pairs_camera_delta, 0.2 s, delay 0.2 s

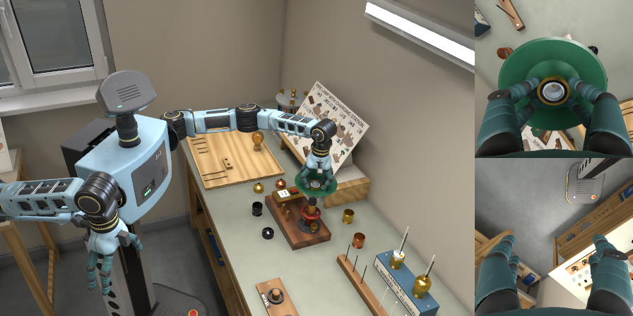R -281 248 929, 0 80 60, 37 -55 75, 112, tips 19 -66 131, 19 66 131, -19 66 131, -19 -66 131. L 279 90 1431, -1 80 59, -99 -10 12, 40, tips 19 28 131, 19 -29 131, -19 -28 131, -19 27 131. Base. Camera 1175, 0 -80 -59

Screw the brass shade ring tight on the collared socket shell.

R: position x=+0 y=+0 z=+0 | L: position x=+0 y=+0 z=-1 rotation rx=+0.4 ry=-43.6 rz=-32.5 grip=+1 thumb thumb_x=+0 thumb_y=+1 thumb_z=+0 index index_x=+0 index_y=+0 index_z=+0 middle middle_x=+0 middle_y=+0 middle_z=+0 ring ring_x=+0 ring_y=+1 ring_z=+0 | base forward=+0 left=+0 turn_left=+0.0
